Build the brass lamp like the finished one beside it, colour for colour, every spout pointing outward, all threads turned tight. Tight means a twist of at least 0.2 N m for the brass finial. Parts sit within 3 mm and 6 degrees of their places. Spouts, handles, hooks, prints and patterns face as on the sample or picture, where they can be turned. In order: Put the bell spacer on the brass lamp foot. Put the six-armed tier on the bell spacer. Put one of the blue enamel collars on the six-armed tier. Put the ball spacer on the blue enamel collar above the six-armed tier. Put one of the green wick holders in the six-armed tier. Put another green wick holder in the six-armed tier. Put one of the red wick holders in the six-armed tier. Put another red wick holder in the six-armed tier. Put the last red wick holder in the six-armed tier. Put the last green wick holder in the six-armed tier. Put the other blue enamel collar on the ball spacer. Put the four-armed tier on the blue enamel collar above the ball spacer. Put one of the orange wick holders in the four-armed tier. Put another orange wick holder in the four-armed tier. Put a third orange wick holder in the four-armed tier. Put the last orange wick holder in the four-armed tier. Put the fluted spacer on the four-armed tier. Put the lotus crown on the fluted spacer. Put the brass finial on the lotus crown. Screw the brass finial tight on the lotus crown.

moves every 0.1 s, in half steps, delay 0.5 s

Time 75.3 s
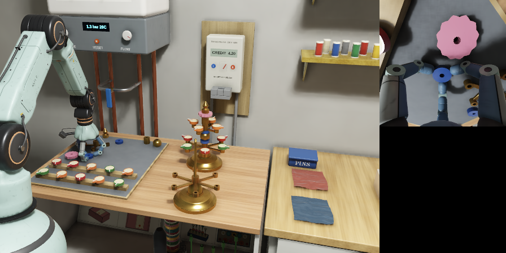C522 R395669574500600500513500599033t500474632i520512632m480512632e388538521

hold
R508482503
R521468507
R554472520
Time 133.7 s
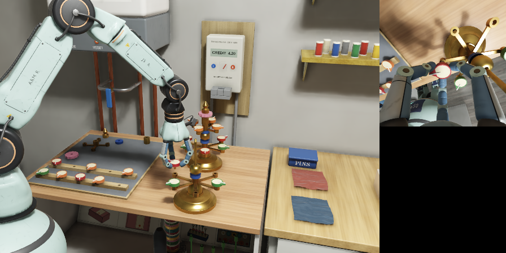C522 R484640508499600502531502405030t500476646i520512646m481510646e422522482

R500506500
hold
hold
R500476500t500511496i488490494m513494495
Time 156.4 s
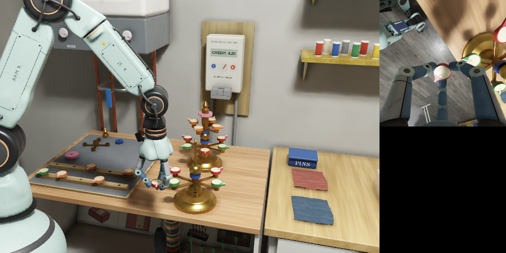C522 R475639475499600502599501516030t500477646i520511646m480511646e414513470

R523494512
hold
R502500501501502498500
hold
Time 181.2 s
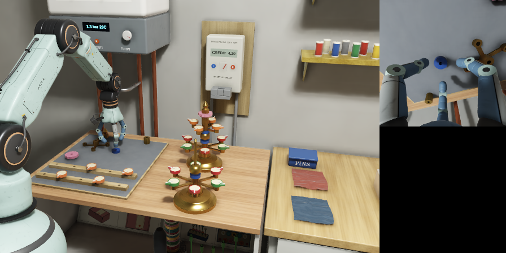C522 R418656587500600500462500592062t500461646i534520646m466520646e398541521

R500520500t500504500i496498500m504498500
R500512500t500504500i496498500m504498500
Rt500504500i496498500m504498500
Rt500504500m504498500
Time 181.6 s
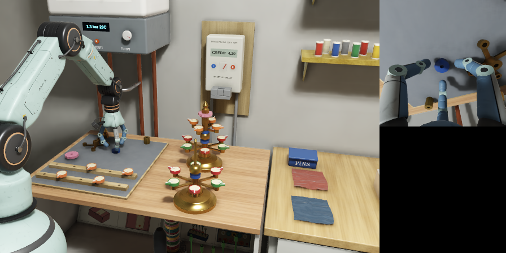C522 R419661587500600500462500592054t500464646i530517646m470517646e399544523

Rt500504500i496498500m504498500
Rt500504500i496498500m504498500
Rt500504500m504498500
Rt500504500i496498500m504498500
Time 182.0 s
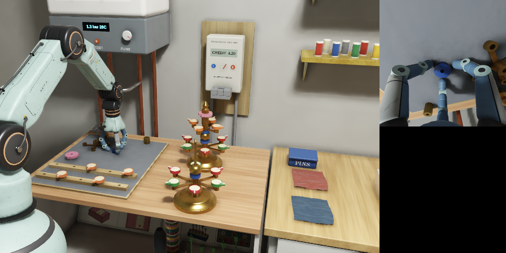C522 R419665587500600500462500592045t500469646i527515646m474515646e399546524

Rt500504500i496498500m504498500
Rt500499500m500499500
Rt500502499i496498499m504497498
Rt500506497i492496496m509495496
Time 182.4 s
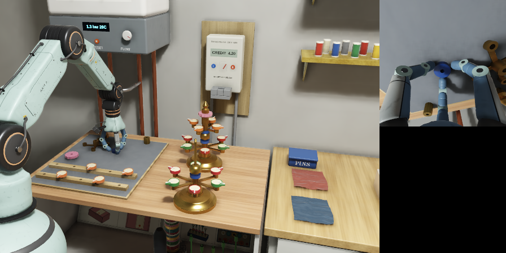C522 R419665587500600500462500592037t500474646i524513646m478513646e400546524

Rt500510496i488493495m513493494
hold
hold
Rm511493495
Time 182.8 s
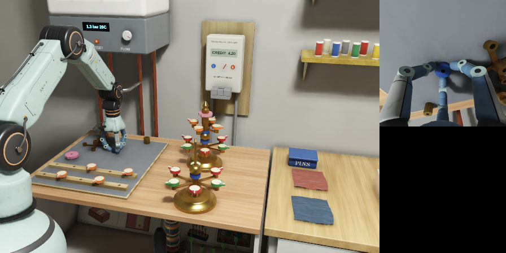C522 R420665587500600500462500592033t500477647i522512647m479512647e399546524

hold
hold
R501482498
R504458493
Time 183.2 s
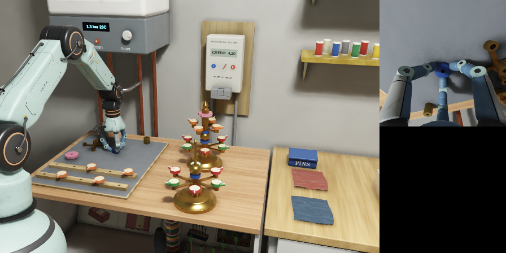C522 R420665587500600500462500592030t500477646i521512646m481511646e400546524

R519432481
R534420463
R553420442
R566430427
R576440418
R577448414
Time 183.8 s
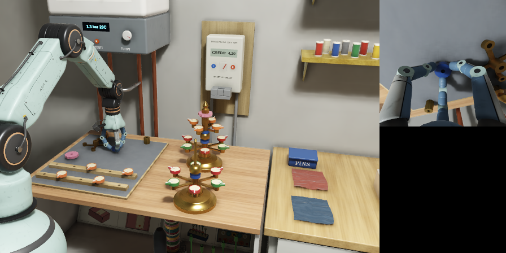C522 R420661586500600500462500592030t500477646i521511646m481511646e399544523

R580450413
R580450413
R577452414
R580450413
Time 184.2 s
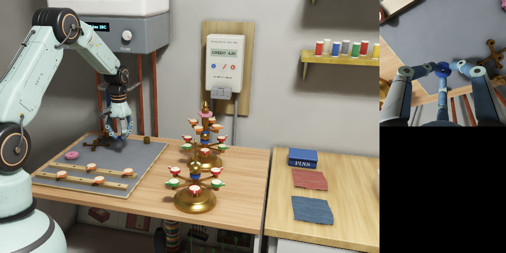C522 R430645575500600501462499592030t500477646i521511646m481511646e402531511

R582450412
R579452415
R579452415
R579450415
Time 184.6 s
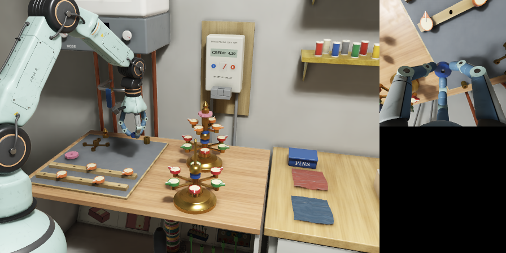C522 R447634556499600501462499592030t500477646i521511646m481511646e405522498

R580450413
R580452413
R577454416
R576454418
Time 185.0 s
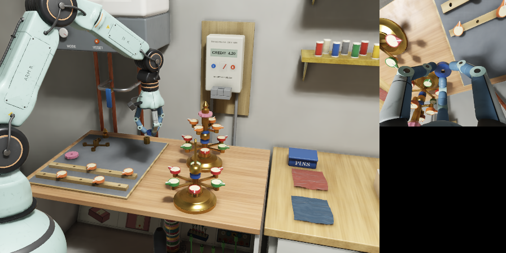C522 R465623538499600501462499592030t500477646i521511646m481511646e408518488

R566460429
R556466441
R543474453
R530480466
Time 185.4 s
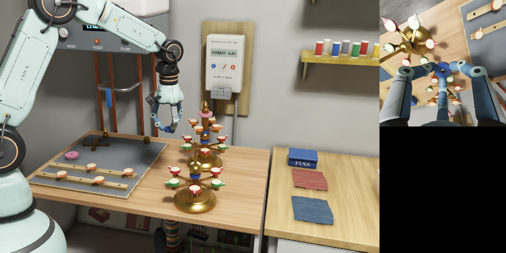C522 R482612519499600501461499592030t500477646i521511646m481511646e412516480

R517488480
hold
hold
hold
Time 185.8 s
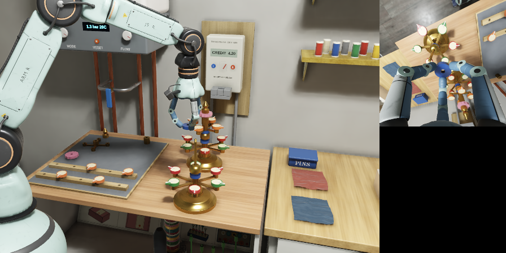C522 R496603504499600501461499592030t500477646i521511646m481511646e418517476

hold
hold
Ri489494495m510493496
hold
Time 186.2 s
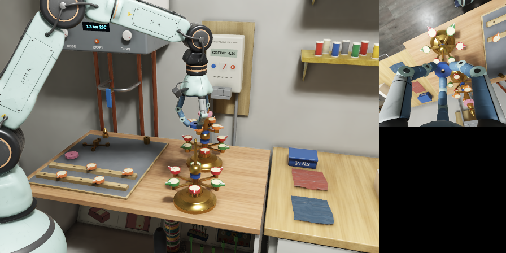C522 R500600499500600501461499592030t500477646i521511646m481511646e420518474

hold
R500524500499500502500
R502546501
R504550501501500503500
R503536499
R499524497
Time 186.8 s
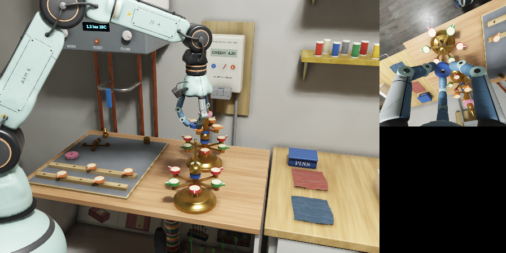C522 R500601499500600501461499592030t500477646i520511646m480511646e420518474

R498514499
R499506502
hold
R500500500
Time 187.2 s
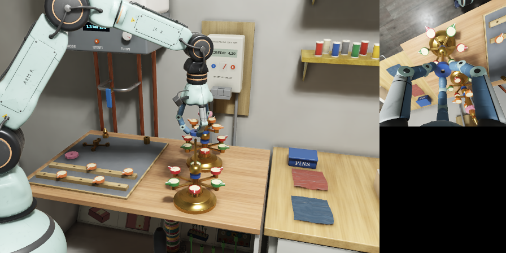C522 R501608499498600501461499592030t500477646i520511646m480511646e422519475

hold
R500502500
R500518500
R500536500
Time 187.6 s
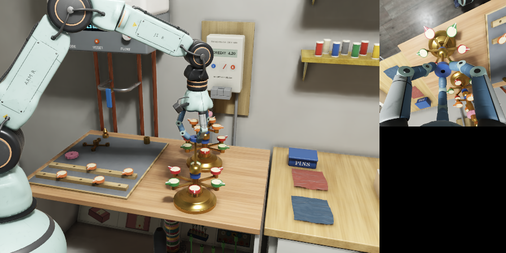C522 R501612499498600501461498592030t500477646i520511646m480511646e423520476

R500556500
R500568500
R500564500
R500554500
R500540500i490493495m511493495
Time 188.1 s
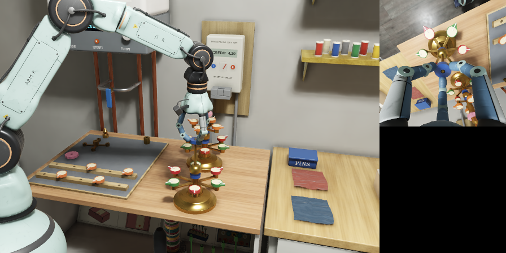C522 R501614499498600501461498592030t500477646i520511646m480511646e424520476

R500530500
R500516500
hold
hold
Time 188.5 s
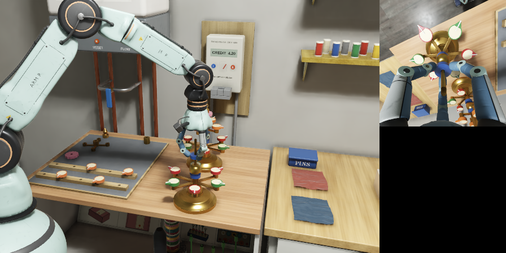C522 R501628499498600501462498592030t500477646i520511646m480511646e428524478

Rt500504499i495497498m505496498
Rt500500499i499500500m501500500
Rt500498500i502501500m498501500
Rt500496500i503502500m496502500
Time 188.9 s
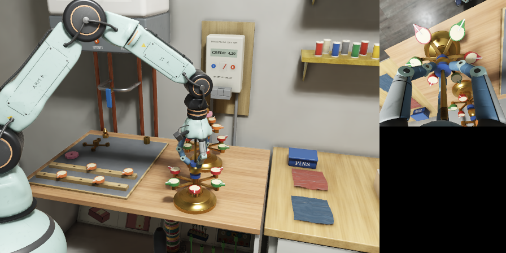C522 R501633499498600501462498592030t500477646i521511646m481511646e430526478

Rt500496500i503502500
hold
Rm497502500
Rt500499500i501501500
Ri501501500
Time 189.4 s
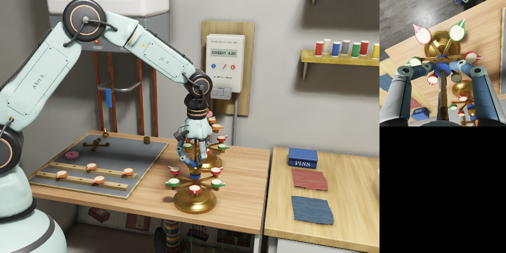C522 R501633499498600501462498592033t500476646i522511646m480512647e430526478

Rt500499501i501501500
hold
Ri500501500
hold
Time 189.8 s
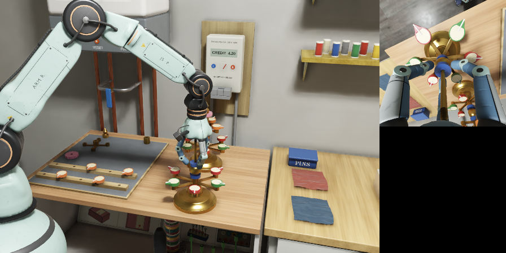C522 R501633499498600501462498592040t500472646i525513646m476514646e430526478

R500486500t500496500i503502500m497502500
R500460500
R500428500i503502500m497502500
R500400500
R484390503
R455394508500502500500
R425426523
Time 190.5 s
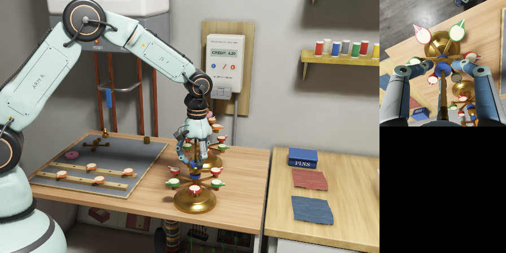C522 R501632499498600501462498592044t500470647i526515646m474515646e430525478

R403474544500502500500
R397516561500502500500
R400540572500502500500
R407550576501502498500
